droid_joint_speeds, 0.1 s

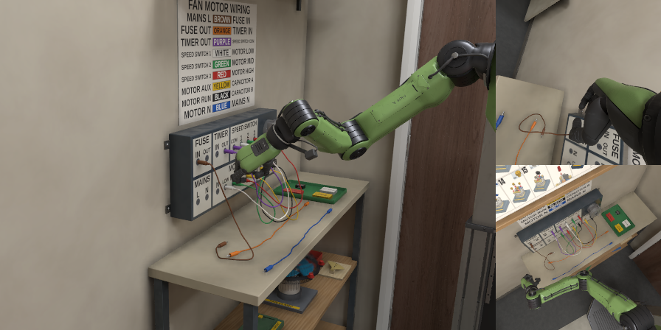R joints 20 45 95 -101 3, 445 -550 279, -46 -49 -74, 84 -51 -19, 11, tips 17 28 106, 17 66 108, 6 44 74, -10 40 66. Torso joints 881. Base. Camera 1462 177 647, -78 -57 -25, -59 81 2

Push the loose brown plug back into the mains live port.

[-0.02, -0.01, -0.02, 0.03, 0.02, 0.88, 0.000, 0.000, 0.000, 0.000, 0.000, 0.000, 0.000, 0.000, 0.000, 0.000, 0.000, 0.000, -0.101, 0.000, 0.000, 0.00]
